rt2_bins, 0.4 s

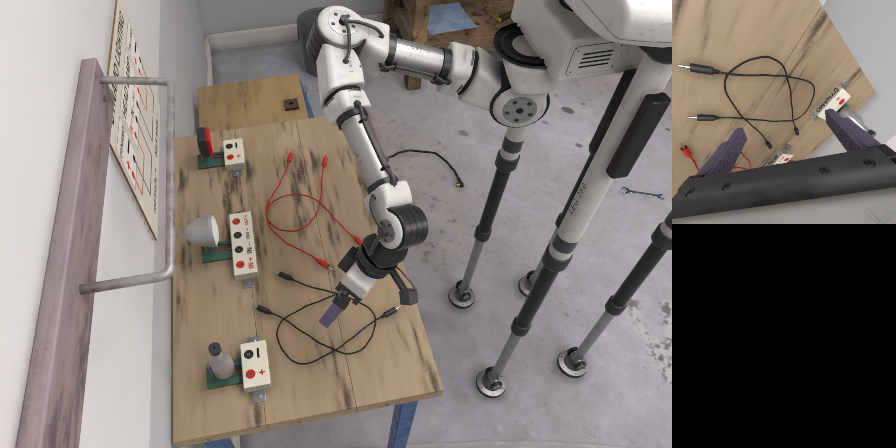R 634 258 112, 44 -2 -90, 61 74 28, 110. Camera 717 757 992, -9 -61 -79, -98 18 -2

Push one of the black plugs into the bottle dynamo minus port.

0 161 74 122 79 117 128 0
